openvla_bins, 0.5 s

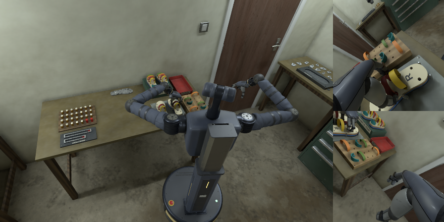R 561 -138 1562, -4 71 70, -62 -57 54, 82, tips 15 -2 124, 24 95 125, 6 95 125, -10 41 66, -21 39 59. L 80 -59 1648, -3 72 69, -94 21 -26, 53, tips 15 -12 124, 24 -79 125, 6 -80 125, -10 -43 56, -22 -42 51. Base. Camera 1143, 4 -71 -70

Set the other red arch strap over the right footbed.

128 128 128 128 128 128 217 128 128 128 128 128 128 128 128 128 128 128 128 128 128 128 128 128 128 128 128 128 199 128 139 128 128 117 128 128 118 128 128 129 131 128 130 130 128 128 128
